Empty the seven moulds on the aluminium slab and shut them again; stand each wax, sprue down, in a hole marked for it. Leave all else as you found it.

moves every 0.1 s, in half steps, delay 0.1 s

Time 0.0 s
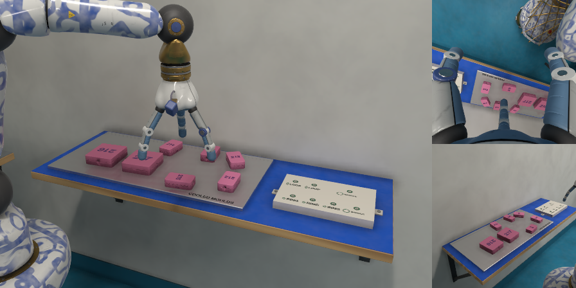C523 R479583443501600500415501553142t500418647i571541647m429541647e400519427

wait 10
B503499501
B510495505
B519491511
B528486516
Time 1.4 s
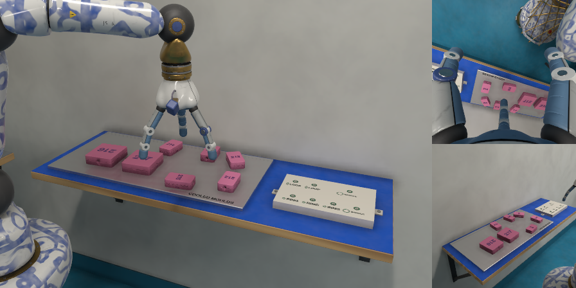C523 R480582445501600500415501552142t500418647i571541647m429541647e401519429

B535483519
B540481521
B543480523
B545479525
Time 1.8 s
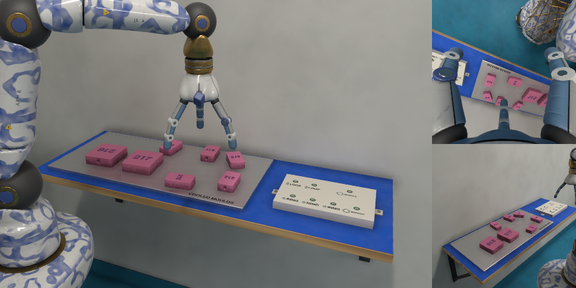C523 R492583459501600500412501547142t500418647i571541647m429541647e414519439

B544479524
B541481522
B535483519
B527487515
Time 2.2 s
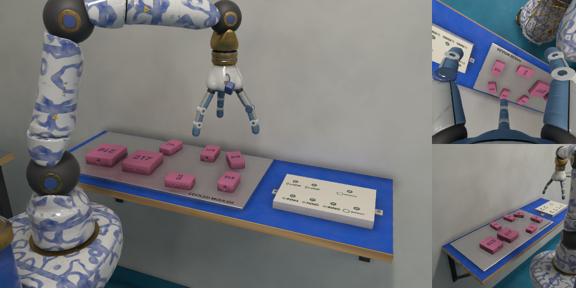C523 R506583480501600500409500541142t500418647i571541647m429541647e429519454

B519491511
B510495506
hold
hold
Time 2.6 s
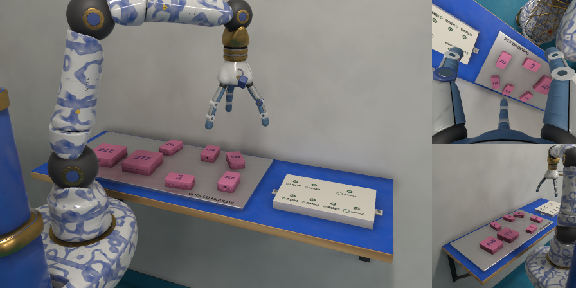C523 R512583490501600500407501538142t500418647i571541647m429541647e436519461

hold
hold
hold
R494500502
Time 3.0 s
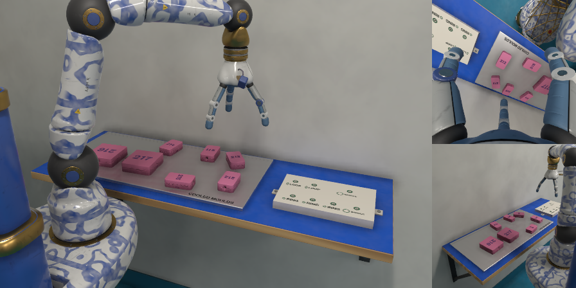C523 R512583490501600500407501538142t500418647i571541647m429541647e436519461

R474500517t500502501i497498501m503498501
R447502536t500509503i489493504m511493504
R422510552500498500500t500502501i498499501m502499501
R406516563501498502500t500508502i490494503m510494503
